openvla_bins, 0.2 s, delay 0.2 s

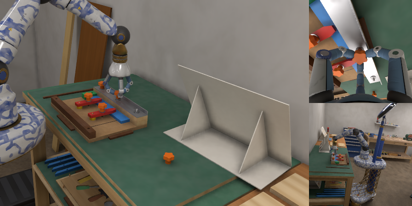R -150 -32 1326, -7 91 40, 96 17 -22, 27, tips 0 -23 132, 20 9 131, -18 10 131. Base. Camera 593, 8 -92 -39

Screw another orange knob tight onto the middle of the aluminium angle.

127 127 128 121 209 164 23 128 128 128 127 129 128 128 128 128 128 128 128
